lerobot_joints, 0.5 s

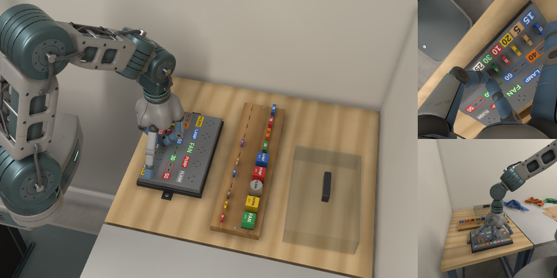R joints 38 -94 13 121 -3 43 58, 368 184 858, 0 6 -100, 100 0 0, 0, tips 0 -10 157, 111 0 148, 0 9 157, -111 0 148. Torso joints 533. Base. Camera 675 -619 1833, -15 64 -75, 97 24 1
{"j1.pos": 38.1, "j2.pos": -94.2, "j3.pos": 12.7, "j4.pos": 121.4, "j5.pos": -2.7, "j6.pos": 42.8, "j7.pos": 58.2, "grip.pos": 0, "thumb_x.pos": 0.0, "thumb_y.pos": -10.0, "thumb_z.pos": 157.2, "index_x.pos": 110.6, "index_y.pos": 0.0, "index_z.pos": 148.2, "middle_x.pos": 0.0, "middle_y.pos": 9.1, "middle_z.pos": 157.3, "ring_x.pos": -111.4, "ring_y.pos": 0.0, "ring_z.pos": 148.3, "t1.pos": 533.4, "forward.pos": 0.0, "left.pos": 0.0, "turn_left.pos": 0.0}

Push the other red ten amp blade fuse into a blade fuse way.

{"j1.pos": 38.0, "j2.pos": -94.2, "j3.pos": 12.0, "j4.pos": 121.2, "j5.pos": -2.7, "j6.pos": 43.8, "j7.pos": 58.2, "grip.pos": 8, "thumb_x.pos": 0.0, "thumb_y.pos": -17.0, "thumb_z.pos": 157.2, "index_x.pos": 124.5, "index_y.pos": 0.0, "index_z.pos": 137.7, "middle_x.pos": 0.0, "middle_y.pos": 16.0, "middle_z.pos": 157.9, "ring_x.pos": -124.4, "ring_y.pos": 0.0, "ring_z.pos": 137.8, "t1.pos": 534.0, "forward.pos": 0.1, "left.pos": 0.0, "turn_left.pos": 0.0}
